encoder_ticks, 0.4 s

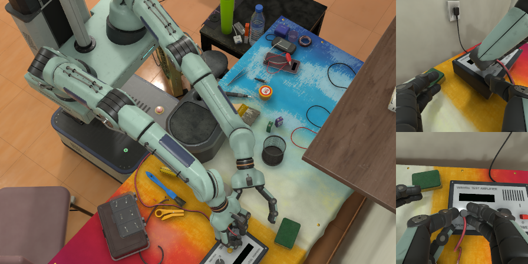R joints -3 65 -18 43 -18 52 78, 912 -303 781, 45 -4 -89, -10 -100 0, 14, tips 0 -18 174, 15 19 176, -15 19 176. L joints -25 90 -25 31 69 29 2, 920 -225 760, 61 -63 -48, -72 -70 1, 100, tips 0 62 177, 15 -60 178, -15 -60 178. Torso joints 365. Camera 1104 -688 2341, -30 35 -89, 82 58 -4
2016,2787,1838,2533,1842,2645,2937,14,0,-18,174,15,19,176,-15,19,176,1766,3067,1763,2405,2838,2375,2072,100,0,62,177,15,-60,178,-15,-60,178,365

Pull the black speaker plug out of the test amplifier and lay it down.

2017,2787,1838,2531,1842,2646,2936,18,0,-25,177,15,15,178,-15,15,178,1765,3070,1760,2402,2835,2372,2074,100,0,62,176,15,-61,178,-15,-61,178,364
